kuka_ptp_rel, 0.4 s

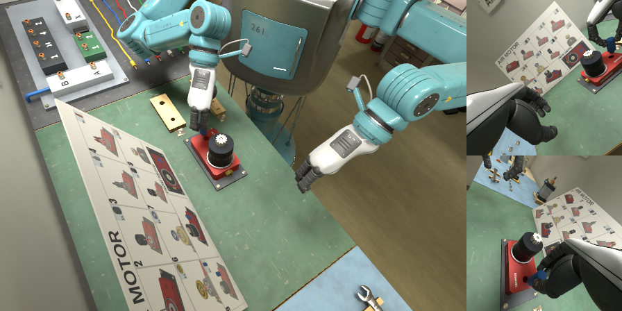R joints 71 18 -55 117 36 -107 57, 497 -38 96, 0 0 -100, 98 21 0, 14, tips 15 30 124, 21 59 126, 4 59 125. L joints 111 59 -91 105 86 -60 18, 557 240 143, 0 0 -100, -86 51 0, 29, tips 15 -25 124, 24 -69 126, 7 -69 125. Torso joints 239. Base. Camera 879 171 621, -52 -17 -84, -42 91 8

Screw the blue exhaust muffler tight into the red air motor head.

R: PTP_REL {A1 0.27, A2 -1.64, A3 -1.04, A4 -1.37, A5 -1.62, A6 -0.91, A7 1.65}
R: GRIP(0.6)
R: SET_thumb({thumb_x -1.0, thumb_y -5.6, thumb_z 1.8})
R: SET_index({index_x -0.1, index_y 3.0, index_z 1.2})
L: PTP_REL {A1 -0.35, A2 0.98, A3 -0.08, A4 -0.01, A5 0.31, A6 0.41, A7 -1.11}
L: GRIP(28.6)
